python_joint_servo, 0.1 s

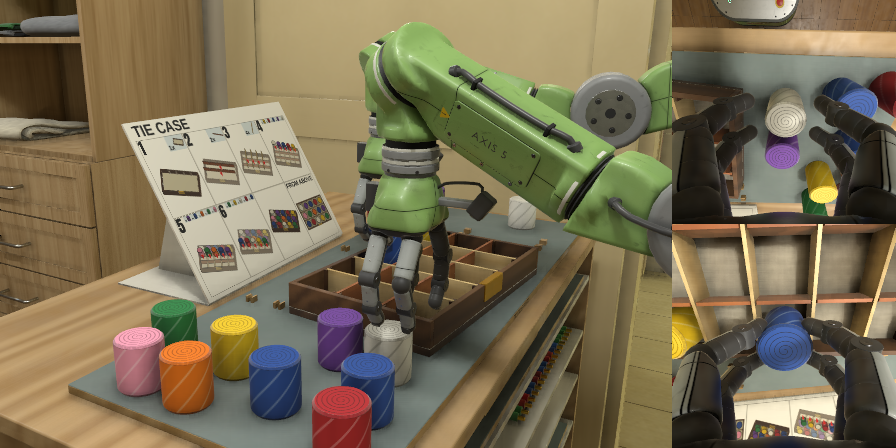R joints -10 5 55 47 129 136 55, 554 -111 99, 0 0 -100, 11 99 0, 31, tips 19 -23 145, 18 24 146, -18 27 146, -18 -25 146. L joints -7 -31 62 86 108 162 25, 399 156 104, -1 0 -100, 0 100 0, 56, tips 18 36 146, 18 -36 146, -18 -36 146, -18 36 146. Torso joints 811. Base. Camera 129 771 386, 49 -83 -27, -86 -51 0
right.servo_j([-0.181, 0.086, 0.961, 0.819, 2.247, 2.378, 0.966])
right.gripper.move(0.031)
right.move_thumb(0.019, -0.023, 0.145)
right.move_index(0.018, 0.024, 0.146)
right.move_middle(-0.018, 0.027, 0.146)
right.move_ring(-0.018, -0.025, 0.146)
left.servo_j([-0.128, -0.538, 1.090, 1.494, 1.887, 2.820, 0.442])
left.gripper.move(0.056)
left.move_thumb(0.018, 0.036, 0.146)
left.move_index(0.018, -0.036, 0.146)
left.move_middle(-0.018, -0.036, 0.146)
left.move_ring(-0.018, 0.036, 0.146)
torso.move(0.811)
base.move(0.000, 0.000, 0.000)

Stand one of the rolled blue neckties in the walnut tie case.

right.servo_j([-0.180, 0.087, 0.908, 0.843, 2.288, 2.318, 1.008])
right.gripper.move(0.016)
right.move_thumb(0.018, 0.006, 0.133)
right.move_index(0.018, -0.017, 0.125)
right.move_middle(-0.018, -0.015, 0.125)
right.move_ring(-0.018, 0.016, 0.125)
left.servo_j([-0.115, -0.504, 1.120, 1.416, 1.934, 2.771, 0.597])
left.gripper.move(0.057)
left.move_index(0.018, -0.037, 0.146)
left.move_middle(-0.018, -0.037, 0.146)
torso.move(0.810)
